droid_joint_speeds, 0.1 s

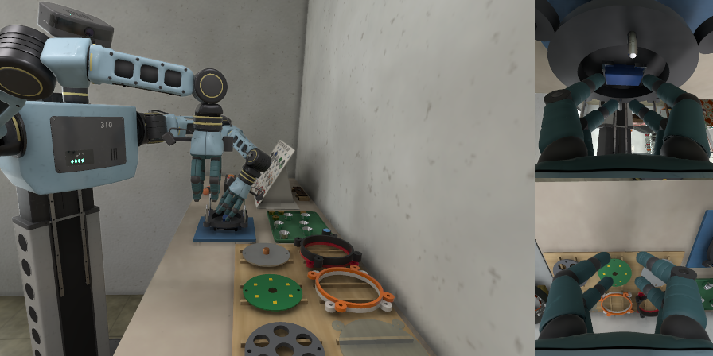R joints 123 0 -119 63 -48 84 106, 517 13 241, 0 0 -100, -58 82 0, 30, tips 19 -24 131, 19 23 131, -19 23 131, -19 -23 131. L joints 100 79 -116 108 -64 86 -26, 332 310 67, -40 -34 -85, 65 -76 1, 45, tips 18 30 131, 19 -31 131, -19 -15 128, -19 14 127. Torso joints 701. Base. Camera 931 -463 422, -48 85 -23, 87 50 5

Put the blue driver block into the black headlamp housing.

[0.00, 0.01, 0.00, 0.01, 0.00, 0.00, 0.00, 0.73, 0.000, 0.000, 0.000, 0.000, 0.000, 0.000, 0.000, 0.000, 0.000, 0.000, 0.000, 0.000, 0.00, 0.00, 0.00, 0.00, 0.00, 0.00, 0.00, 0.47, 0.001, -0.013, 0.000, 0.000, 0.017, 0.000, 0.000, -0.024, 0.002, 0.000, 0.023, 0.007, 0.001, 0.000, 0.000, 0.00]
